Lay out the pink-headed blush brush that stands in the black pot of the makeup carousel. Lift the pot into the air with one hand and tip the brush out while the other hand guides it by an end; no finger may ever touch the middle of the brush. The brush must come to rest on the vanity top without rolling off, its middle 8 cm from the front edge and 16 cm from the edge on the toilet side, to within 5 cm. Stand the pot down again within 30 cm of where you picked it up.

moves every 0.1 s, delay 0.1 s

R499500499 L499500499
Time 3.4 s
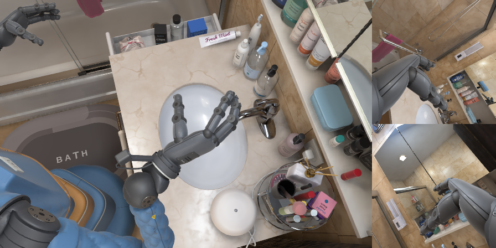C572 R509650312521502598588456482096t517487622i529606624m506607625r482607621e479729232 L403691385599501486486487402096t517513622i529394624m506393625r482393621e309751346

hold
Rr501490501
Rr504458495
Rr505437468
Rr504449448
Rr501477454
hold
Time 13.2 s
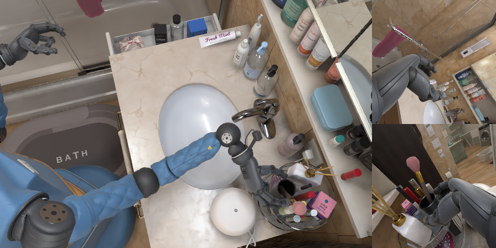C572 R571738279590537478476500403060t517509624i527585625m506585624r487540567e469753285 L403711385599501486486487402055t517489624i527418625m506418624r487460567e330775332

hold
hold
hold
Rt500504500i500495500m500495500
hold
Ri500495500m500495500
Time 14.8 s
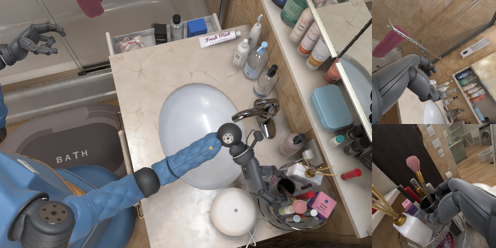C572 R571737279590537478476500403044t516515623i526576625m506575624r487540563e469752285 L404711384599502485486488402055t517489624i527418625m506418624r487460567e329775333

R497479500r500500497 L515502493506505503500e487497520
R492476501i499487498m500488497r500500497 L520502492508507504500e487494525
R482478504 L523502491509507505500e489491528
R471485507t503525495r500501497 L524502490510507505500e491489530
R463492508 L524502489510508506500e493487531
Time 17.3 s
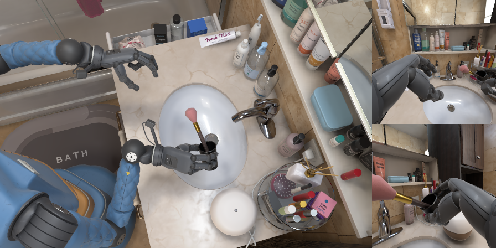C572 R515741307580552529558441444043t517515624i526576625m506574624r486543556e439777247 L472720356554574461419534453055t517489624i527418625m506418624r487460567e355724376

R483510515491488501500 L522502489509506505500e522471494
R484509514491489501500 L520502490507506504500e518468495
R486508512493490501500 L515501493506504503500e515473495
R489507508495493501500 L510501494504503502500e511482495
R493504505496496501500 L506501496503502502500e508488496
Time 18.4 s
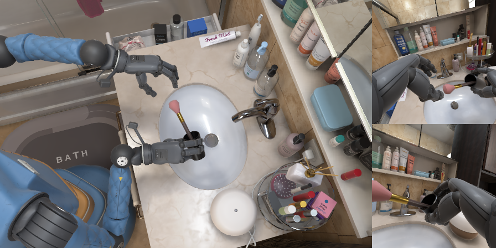C572 R506747316572559536569435468043t517515624i526576625m506574624r486543556e439776240 L483722352544583466412533466055t517489624i527418625m506418624r487460567e366707373

L503511493500499500500e502494499
L506517490500498500500e503492497
L508522487500497500500e507493494
L508522488e507495493
L507520491501499500500
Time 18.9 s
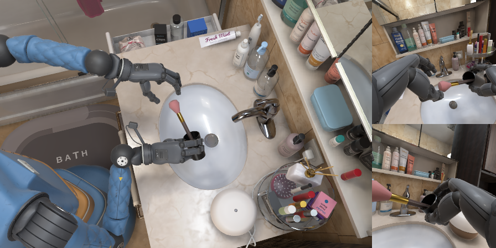C572 R506747316572559536569435468043t517515624i526576625m506574624r486543556e439776240 L487730347545584468413532463055t517489624i527418625m506418624r487460567e368704370

L506515494
L504512495
L503507497
L501503498
hold
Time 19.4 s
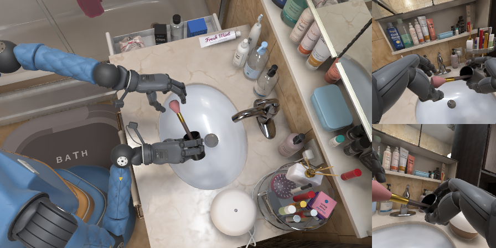C572 R506747316572559536569435468043t517515624i526576625m506574624r486543556e439776240 L490737345545584469413533463055t517489624i527418625m506418624r487460567e371706367

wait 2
Lt500495500i500505500m500505500
hold
Lt500495500i500505500m500505500
Lt500496500i500505500m500505500
Lt500496500i499505500m500505500
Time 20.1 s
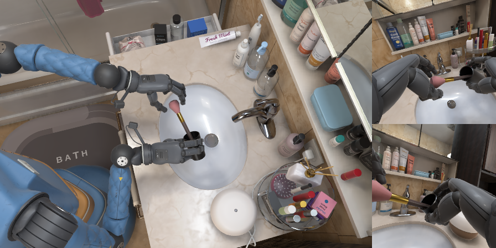C572 R506747316572559536569435468043t517515624i526576625m506574624r486543556e439776240 L490737344545584469413533463044t517484624i526423625m506423624r487460567e371706367

Lt500496500i499505500m500505500
Lt500495500i499505500m500505500
Lt500495500i499506500m500505500
Lt500495500i499506500m500505500
Lt500498500i500503500m500505500
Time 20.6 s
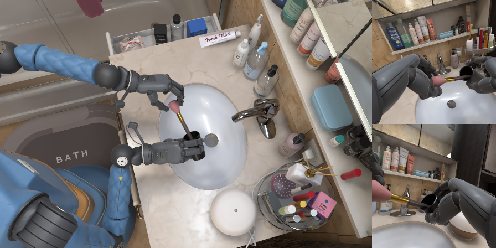C572 R506747316572559536569435468043t517515624i526575625m506574625r486543556e439776240 L490737344545584469413533463031t517478624i525431625m506431625r487460567e371706367

Lt500494498i500503499m500502499
L499501499t501484496i500506498m500505498r500500498
Lt502476493i499510497m500508496r500500497
Rt502525495m500488496 Lt502476493i499512497m500510496
R498499500499500500500 L498500500499500499500i499513497m500511496r500500497
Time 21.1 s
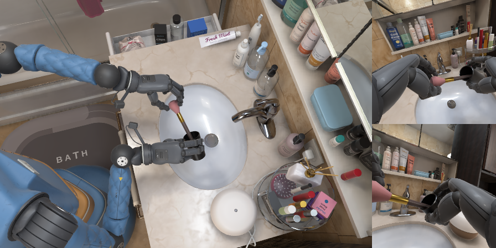C572 R506747316572559536569435468043t517515624i526575625m506574624r486543556e439776240 L490737344545584469413533463027t516475623i525433625m506432624r487460564e371707367

R498499500498500499500 L498501500r500500497
R498499501496500498500 L498502501498499499500r500500497
R498499501493499496500 L498503501497500498500r500500497
R498499501490499495500 L498505502495500497500
R497499502487499494500 L498506502494500497500t504476493r500499497
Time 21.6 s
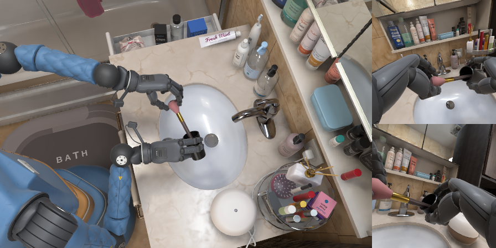C572 R506746316575559531566429476043t517515624i526575625m506574624r486543556e441776240 L490738345547581464414533461026t516475623i525433625m506432624r487460560e370710368

R497498502486499492500 L497507502494500497500
R498498502485498492500 L497507502494500496500
R497499502484498492500e513495493 L498508502493500495500i499512496r500499499
R497499502484498491500 L498508502493500496500
R498499502484498492500 L498509501493500496500
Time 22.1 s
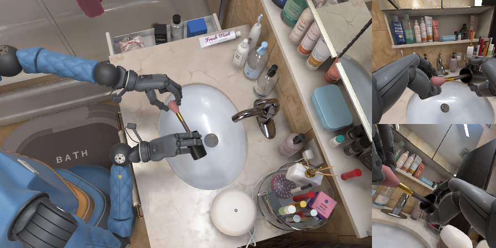C572 R505746317583554516554416501043t517515624i526575625m506574624r486543556e447774237 L489742347553572455416534457026t517475623i525433625m506433624r487458557e367716369

R498499502484499492500 L499508500493500496500
R497500502484499491500 L499509500493500496500
R497500501484498491500 L499509499493500496500
R498500500484498492500 L498509499493500496500e499503500
R499499498484498492500 L498508499493500496500e500499501
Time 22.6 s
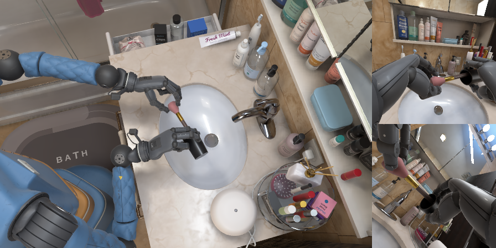C572 R505745317590543503540413529043t517515624i526575625m506574624r486543556e452771233 L489746347558561446419534452026t517476623i525433624m506433624r487458557e365721369

R501499495485499493500 L498507500494501496500e500501500
R503499490487499494500 L497507502495501497500
R505497487490499494500 L497506505495499497500
R506496485492499495500e513485480 L497506505496499498500e496518495
R507496484494500497500 L496505505497500499500e495520494
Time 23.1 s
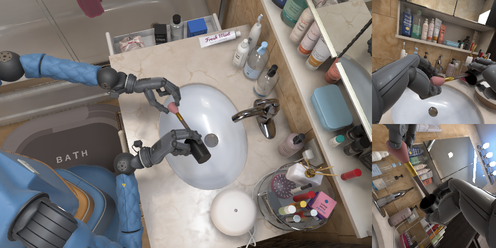C572 R508743312595532497529418550043t517515624i526575625m506574624r486543556e458765224 L488750349561552440421534448026t517476623i525433624m506433624r487458557e364726368

R508497484497500498500 L496503504e496515496
R508497484 L496502505500500499500e496509499
R508496484 L496501505
R507497484 L496500505
R506497485 L496500504
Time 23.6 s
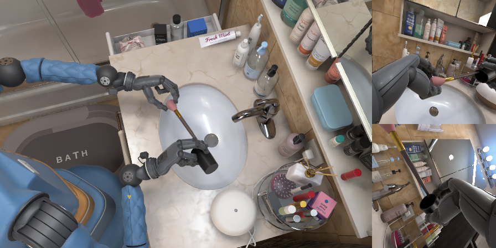C572 R513742303595530496528419552043t517515624i526575625m506574624r486543556e461758214 L487751351562550439421534448026t517476623i525433624m506433624r487458557e362731368

R505497488 L496501503
R503498492
R501499495 L498500501
hold
hold
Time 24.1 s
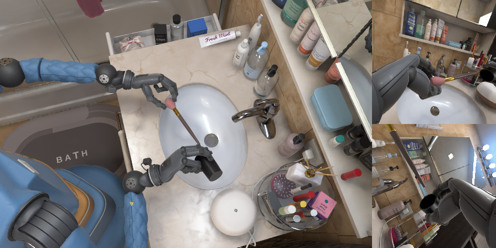C572 R515741299595530496528419552043t517515624i526575625m506574624r486543556e461755210 L486751353562550439421534448026t517476623i525433624m506433624r487458557e361731368

hold
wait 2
Le500505497
R500500499 L498500498
R502499495503500500500 L497503494500500501500e499502500
R505498491507499501500 L496504490501501501500e498496504
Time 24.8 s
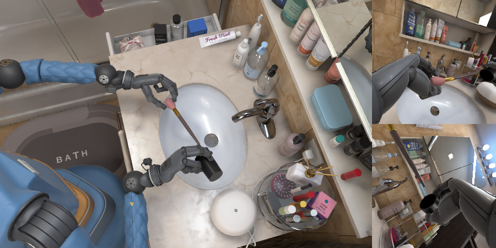C572 R516741299595530497528418550043t517515624i526575625m506574624r486543556e461755209 L486751352561551439421533448026t517476623i525433624m506433624r487458557e361733368

R509497487510499501500 L494506483502502502500e498491507
R511497485512500501500 L492508479502502503500e497497504
R512497483514500502500 L490511472502502503500e495513496
R514497482515500503500 L489514465503502504500e494522490
R516498481516499505500 L489516461504502505500e497519490
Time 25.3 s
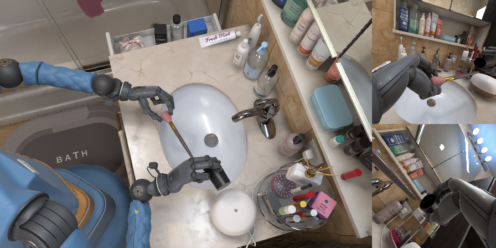C572 R523739291594534505531410530043t517515624i526575625m506574624r486543556e457752203 L482757339556557440418531453026t517476623i525433624m506433624r487458557e358736367

R516498481516499506500 L490516459504502505500e500513491
R515497482516500506500e493496491 L490517458504502505500e503509491
R515496483515500507500 L491516458504502505500e504510488
R514497483515499508500 L492517457504503505500
R512496484515499508500 L492517458504503505500
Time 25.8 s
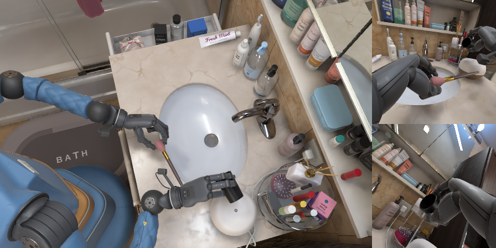C572 R532738282588543519543410503043t517515624i526575625m506574624r486543556e453750197 L477767316548566442413526458026t517476623i525433624m506433624r487458557e360743360

R511495484514499509500 L492517457504503505500
R510495484514498509500 L493517457503502505500
R508495484514498510500e494494492 L494517459503502505500e509508478
R506494485513499510500e496493492 L495517464503502504500
R504493486513499510500e496493492 L497517472503502503500
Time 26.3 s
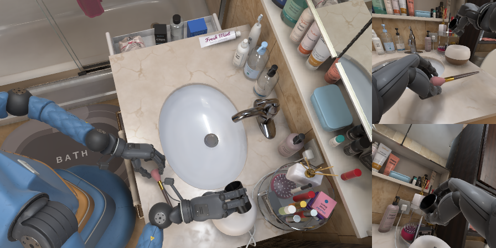C572 R537736274578552534560422482043t517515624i526575625m506574624r486543556e449748193 L474776294539574445409520463026t517476623i525433624m506433624r487458557e364749348

R501493486513499510500e494493491 L499515481
R499492486513499511500e494492490 L500513488
R497490486513499511500e494491490 L501510492500500500500
R496491487511499510500 L500509494
R495492489509499509500 L500507496e503499497
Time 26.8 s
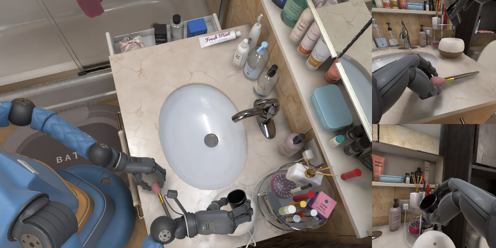C572 R537732267566557549575442466043t517515624i526575625m506574624r486543556e446743188 L474783287537575446409519464026t517476623i525433624m506433624r487458557e365751342

R496494493507499506500 L500506497e504497500
R497497496504500503500 L500503499e502498500
R498498498 Le501500499
R498499499500500500500 L499501500
hold
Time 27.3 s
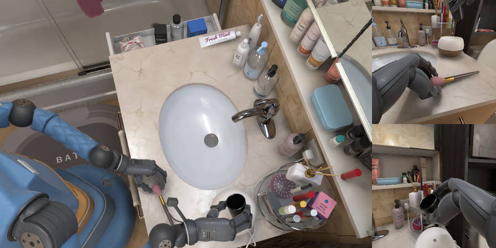C572 R536730265562557554578450463043t517515624i526575625m506574624r486543556e445742187 L475785286537575446409519464026t517476623i525433624m506433624r487458557e366751341

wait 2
R499499500 Lt501488497i500506498m500506498
Lt500501500i500501500m500501500
Li500499500m500499500
Lt500501500i500498500m500498500
Lt500501500i500498500m500498500
Lt500502500i500498500m500497500
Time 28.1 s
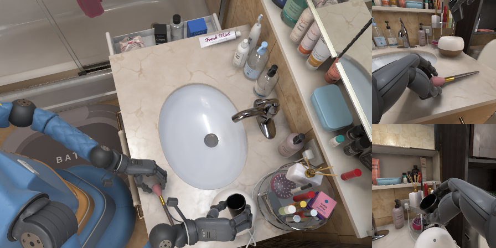C572 R536730265562557554578450463043t517515624i526575625m506574624r486543556e445742187 L475785286537575446409519464031t517478624i526431625m506430624r487458557e366751341

Lt500508500i501491500m500492500r500501504
Lt500512500i501486500m500487500r500501505
Lt500512500i501486500m500487500r500502506
Lm500491500r500501505
Lr500500504
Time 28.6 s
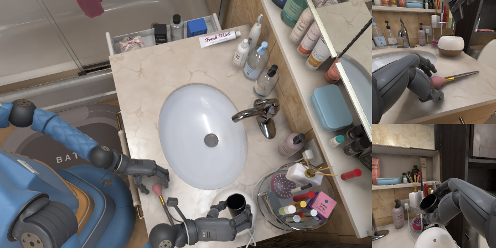C572 R536730265562557554578450463043t517515624i526575625m506574624r486543556e445742187 L475785286537575446409519464059t517491624i527415625m506416624r487460564e366751341

hold
Lr500500502
hold
R499500501501501500500 L498497501
R501500503502503500500 L496492503
R505500506504506499500 L494484508
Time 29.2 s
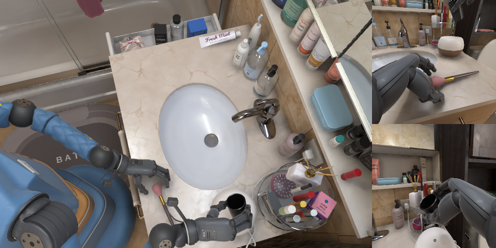C572 R536730265562557554578450462043t517515624i526575625m506574624r486543556e445742187 L475784286537575446409519464062t517492624i527414625m506414624r487460567e366751342

R508501509506510498500 L491476512
R509501512508513497500 L487471519
R509500514509515497500e522520532 L481471528
R508499514509516497500e524516534 L476473535
R507498513508516497500e523515536 L473478538
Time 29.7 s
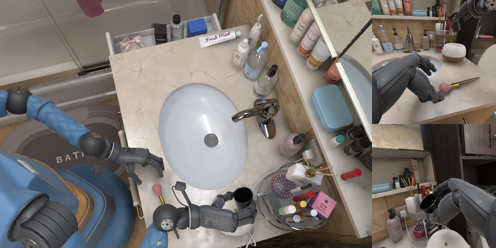C572 R542730271576547545564454439043t517515624i526575625m506574624r486543556e457754204 L467770297537575446409519464062t517492624i527414625m506414624r487460567e359746358

R506498513508515498500e522514538 L472481540
R505497513509516498500e520511540 L471482541
R504497512509516498500e518509541 L471482541
R503497511508516499500 L472482540
R503498510508516499500 L474485537
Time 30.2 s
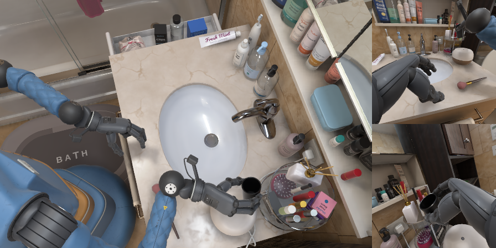C572 R546729277589537526540464416043t517515624i526575625m506574624r486543556e467760226 L452759320537575446409519464062t517492624i527414625m506414624r487460567e342737377

R504497510508516499500 L478486531e474478522
R504497508508516499500e503508550 L484490522e482482516
R504497507509515499500e495511557 L491495512e490490508
R505498507509515500500e492507559 L496499505e496496503
R506497506508516500500e493500558 Le500498501
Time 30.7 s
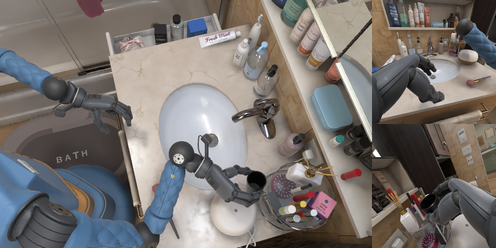C572 R549727281594534504511478403043t517515624i526575625m506574624r486543556e468764254 L444754333537575446409519464062t517492624i527414625m506414624r487460567e333730384

R507498504509516500500e494495555 L499500500
R509498502509516500500e495490551
R512498499508514500500e501485542
R517500497508512500500
R526501494506509500500
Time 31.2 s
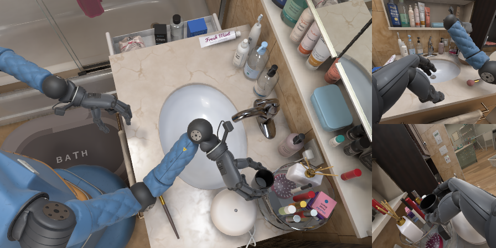C572 R555726282592536482483494402043t517515624i526575625m506574624r486543556e468757279 L444754333537575446409519464062t517492624i527414625m506414624r487460567e333730384

R534502491
R531507491
R521514494t504525496m500487496
R511517497500500499500
R503517498
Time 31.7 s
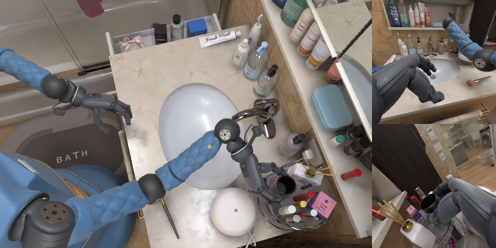C572 R570731279590536477477498403043t517515624i526575625m506574624r486543556e474751279 L444754333537575446409519464062t517492624i527414625m506414624r487460567e333730384

R500515499
R499513499
R499510499
R499505500t502525495
R499501500
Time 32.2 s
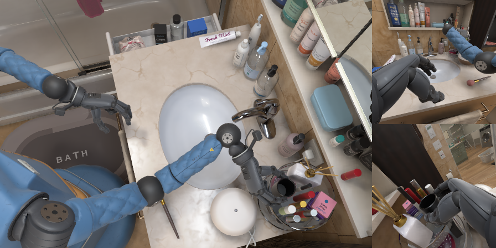C572 R571738278591536477477498403043t518515624i526575625m506574624r486543556e472753278 L444754333537575446408519464062t517492624i527414625m506414624r487460567e333730384

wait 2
R498500499t501513498i500494499m500494498
Rt500500501i500499500m500499500
Rt500499500i500501500m500501500
Rt500499500i500502500m500502500
Rt500499499i500503500m500503500
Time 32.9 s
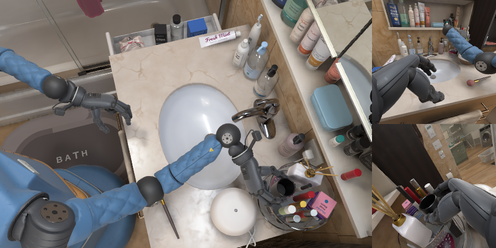C572 R571738278591536477477498403047t518512624i526576625m506575625r486543556e472754278 L444754333537575446408519464062t517492624i527414625m506414624r487460567e333730384

Rt500498500i500503500m500503500
Rt500496500i501506500m500507500r500498504
Rt500498500r500497506
Rt499500500r500498507
Rm500502500r500499506
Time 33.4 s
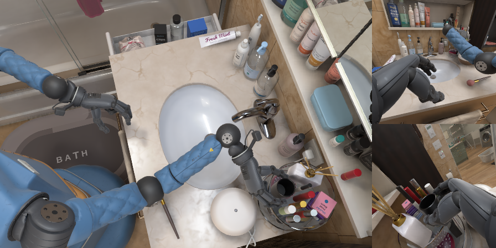C572 R571738278591536477477498403057t518509624i527583625m506582625r487541561e472754278 L444754333537575446408519464062t517492624i527414625m506414624r487460567e333730384

R497499500r500500504
R494498501r500500503
R487495502
R480492504
R473490506
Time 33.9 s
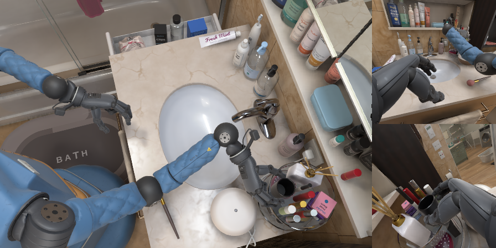C572 R567737279591536478477498403057t517510624i527584625m506583624r487540566e470756279 L444754333537575446408519464062t517492624i527414625m506414624r487460567e333730384

R469488507
R467487508e481508512
R465487508e479507514
R467488507
R473489505
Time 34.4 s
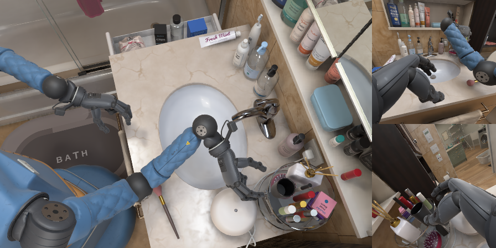C572 R549730284591536478477498403057t517510624i527584625m506583624r487540567e460760283 L444754333537575446408519465062t517492624i527414625m506414624r487460567e333730384

R481493503
R489496502
R495498501
hold
hold
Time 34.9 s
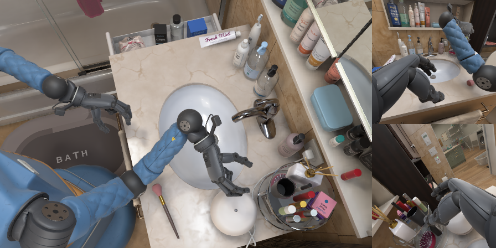C572 R542727286591536477477498403057t517510624i527584625m506583624r487540567e458761285 L444754333537575446408519465062t517492624i527414625m506414624r487460567e333730384

hold
hold
hold
hold
hold
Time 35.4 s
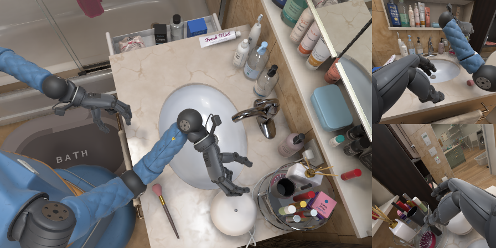C572 R542727286591536477477498403057t517510624i527584625m506583624r487540567e458761285 L444754333537575446408519464062t517492624i527414625m506414624r487460567e333730384

hold
hold
hold
hold
hold
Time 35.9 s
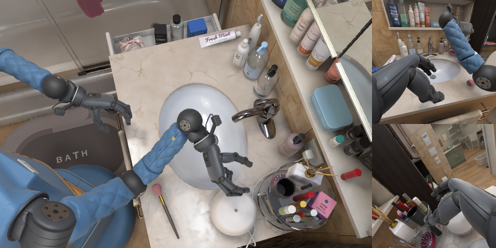C572 R542727286591536477477498403057t517510624i527584625m506583624r487540567e458761285 L444754333537575446409519464062t517492624i527414625m506414624r487460567e333730384

done
